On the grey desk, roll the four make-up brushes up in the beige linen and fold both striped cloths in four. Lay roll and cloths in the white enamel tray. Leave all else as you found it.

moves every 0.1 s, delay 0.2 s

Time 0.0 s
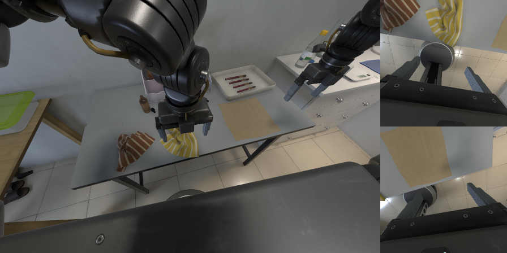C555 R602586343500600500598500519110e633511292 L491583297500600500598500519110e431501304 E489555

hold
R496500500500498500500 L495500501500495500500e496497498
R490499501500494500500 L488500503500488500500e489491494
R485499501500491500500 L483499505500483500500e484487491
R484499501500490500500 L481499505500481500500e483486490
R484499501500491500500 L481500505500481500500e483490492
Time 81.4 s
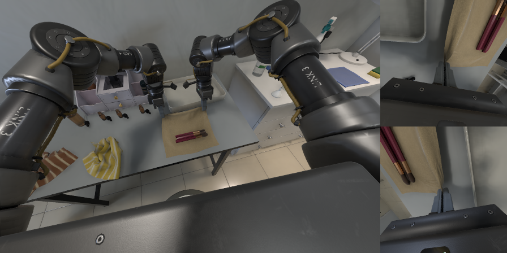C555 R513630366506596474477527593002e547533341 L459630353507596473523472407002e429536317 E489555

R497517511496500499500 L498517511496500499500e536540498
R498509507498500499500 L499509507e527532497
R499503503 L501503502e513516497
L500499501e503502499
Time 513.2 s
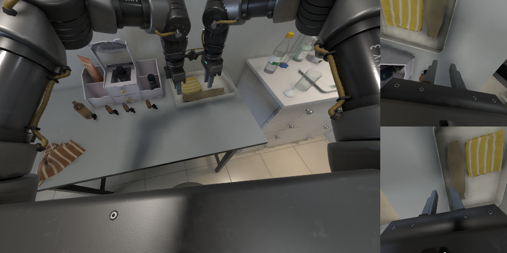C558 R516602374499600503468496595030e561516333 L480602363499600504532504405030e437518321 E495558

B483500504
B495500507
B500500515
B501500529
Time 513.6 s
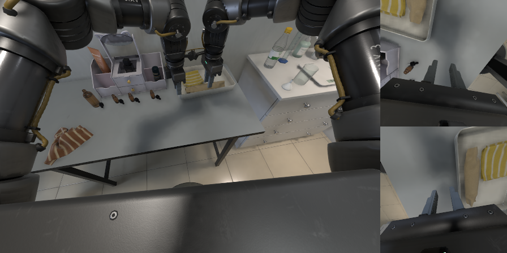C558 R516602374499600503469496595030e561516333 L480603363499600504532504405030e436518321 E495558

L498500499 B500500543
R497498498 L497498497 B500500555
R497499499 L497499499 B500500565
B500500573
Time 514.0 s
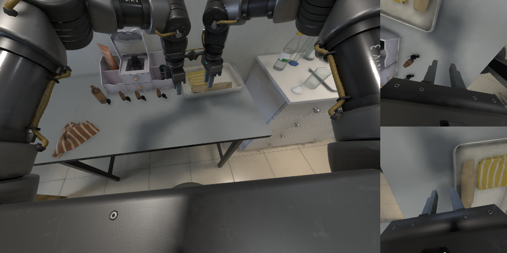C558 R516603374498600503469497595030e561516331 L480603362499600503532503405030e436518319 E495558

R499500501 B500500578
B500500580
B500500579
L499499499 B500500575
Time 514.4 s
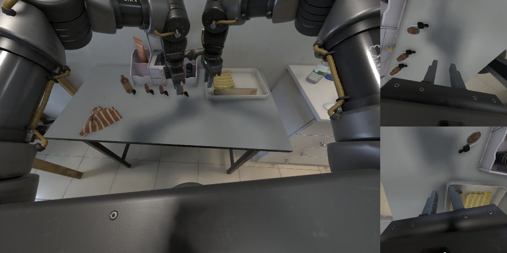C558 R515603374498600503469497595030e560516331 L480603362499600503532503405030e436518319 E495558

B500500570
B500500560
B500500549
R502500499 B500500537
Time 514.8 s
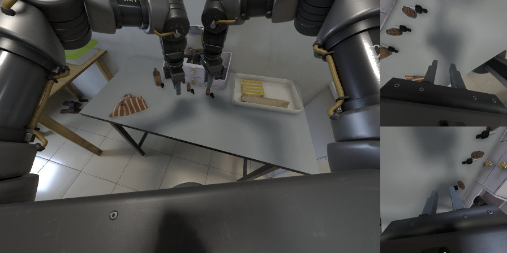C558 R515603374499600503468497595030e561516332 L480603362499600503532503405030e436518320 E495558

L502500500 B500500523
L503500500 B500500510
R502500500
hold
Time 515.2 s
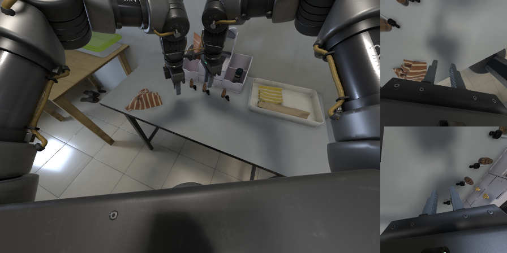C558 R516603374499600503469497595030e561516332 L480603362499600503532503405030e436518320 E495558

hold
hold
R498500497500501500500 L498500500500501500500
R492501486500507500500 L489501499500507500500
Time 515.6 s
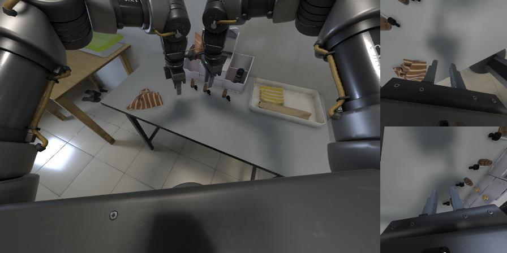C558 R516603374499600503469497595030e561516332 L480603362499600503532503405030e436518320 E495558

R486502473500514500500 L478502497499514500500
R481502466499518500500 L471502497499518499500
R479502466499518501500e497497499 L472503498499518499500
R479504467499518501500e493494498 L474503499499518500500
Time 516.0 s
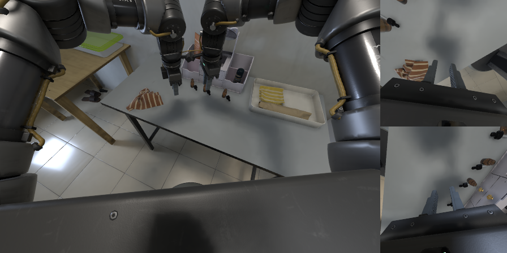C558 R513603369499600503478497597030e561517332 L476603362499600503523503403030e432517319 E495558

R481504470499518500500e491497499 L478504499499518500500
R482504471499519500500e491503501 L479504499499519500500
R482504473499519501500e491505502 L480504500499519500500
R482505475499518501500e490505502 L482504500500518500500
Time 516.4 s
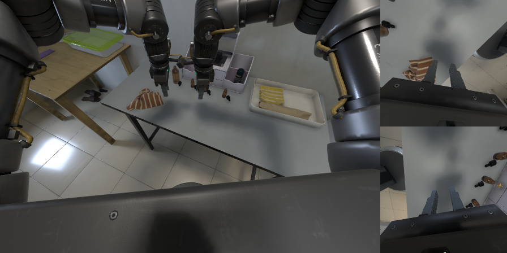C558 R505605356499600503503497600030e560516331 L466605361500600502497502400030e423516319 E495558

R482505477499518501500e487501500 L486504500500518500500
R483505480499518500500e484497498 L488505500499518500500
R484505482499518500496e485498498 L491505500499518500496
R485505484499518501500 L493505500499518499500
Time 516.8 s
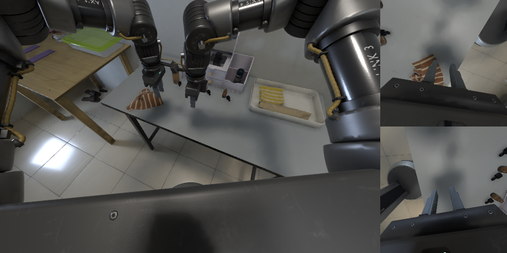C558 R498607345499600502529499596030e555517332 L458607361501600501471501404030e417515318 E495558

R485506485499519501500 L496506500499519499500
R485505488500519501500 L499506501499518500500
R485506490501519500500 L501506501499518500500
R483507492501518501500 L502506501499519499500
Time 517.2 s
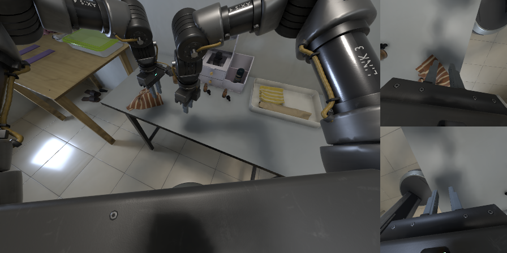C558 R491609339499600501552500585026e550518332 L455609361502600499447500415026e416515318 E495558

R482507493501518501500 L502507502500519499500
R480508495501519501500 L503508504500519499500e506507504
R479508497501519501500 L504508505499518500500e508509504
R478508500501519501500 L506508506499518500500e509512505
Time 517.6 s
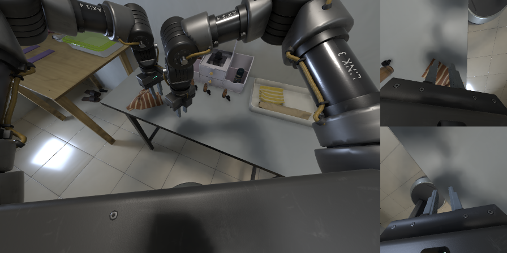C558 R485611335498600502573500569026e543522332 L456611362502600497427500432026e418515318 E495558

R478509501501518501500 L507509506499519499500e510512505
R478509503501518501500 L509509507499519499500e512511504
R480508505501517501500e483532502 L509509507500517499500e514510504
R488506504500512500500e491533504 L506506505500511500500e511508503
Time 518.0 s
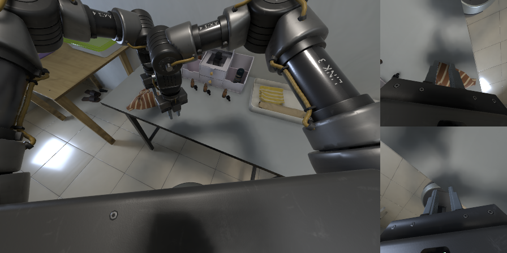C558 R476615334498600504588500547026e535526331 L458615364502600496412500453026e422520320 E495558

Re498520503
R500500500
hold
L500499499
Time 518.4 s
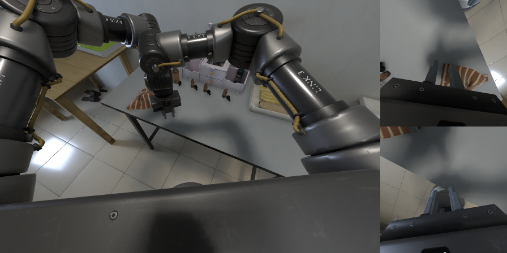C558 R471618336499600504595500531026e530536331 L460618366502600495405500469026e426523321 E495558

hold
B501500501
B509500504
B523500510
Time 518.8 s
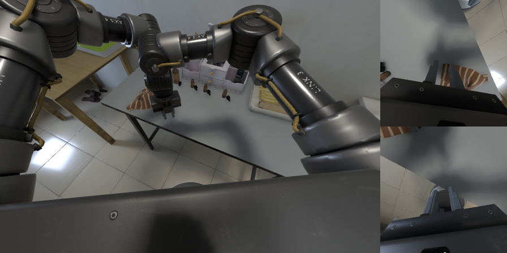C558 R471618336499600505595500532026e530536332 L460617366502600495405500468026e426523321 E495558

B539501517
B552501523
R498503504 B557501524
R499501501500500500500 L499501501 B555501523
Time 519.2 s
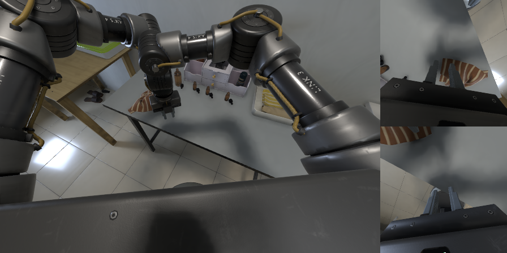C557 R470617336499600505595500532026e529536333 L460617367502600496405500468026e425523323 E495558

B547501521
B533501515
L501498497 B517500507
R501498498
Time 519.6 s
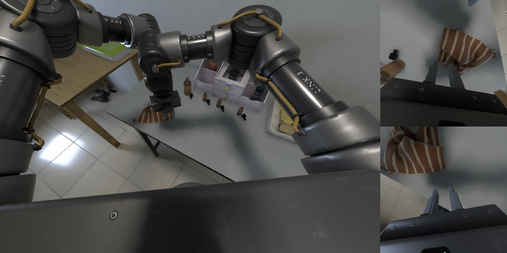C558 R471618335499600505595500532026e530536331 L460618366502600495405500468026e426523320 E495558

hold
hold
hold
hold
